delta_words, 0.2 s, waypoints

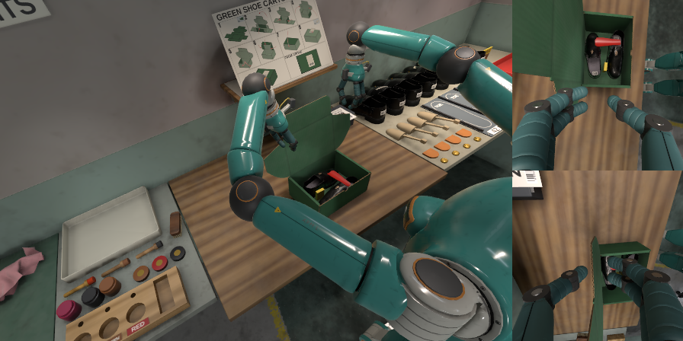R 280 534 862, -5 99 -12, 52 -8 -85, 26, tips 0 -22 145, 12 21 147, -12 21 147. L 33 519 635, 32 94 12, 52 -7 -85, 25, tips 0 22 145, 12 -21 147, -12 -21 147. Base. Camera 824, -10 70 71, 99 14 0

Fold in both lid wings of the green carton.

R down 16 away 12 tipaway 0 open 1t500500500i500500500m500500500 L left 41 down 7 away 27 tipaway 0 open 1t500500500i500501500m500500500
